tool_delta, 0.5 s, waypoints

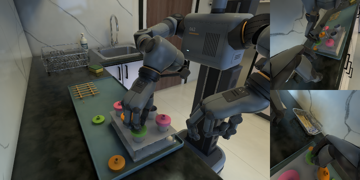R 8 309 352, -2 100 2, -65 0 -76, 7, tips 16 33 123, 24 56 124, 6 58 124, -14 43 57. L 179 272 277, -1 100 1, 99 1 -11, 54, tips 17 -11 124, 27 -82 125, 6 -82 124, -13 -40 67. Base. Camera 428, -1 48 88, 100 2 0

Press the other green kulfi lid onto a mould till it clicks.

R450523484501500500524t501489500i501515500m500512500r500498506 L499500500500500500501t500500500i500500500m500500500r500500500 B500500500
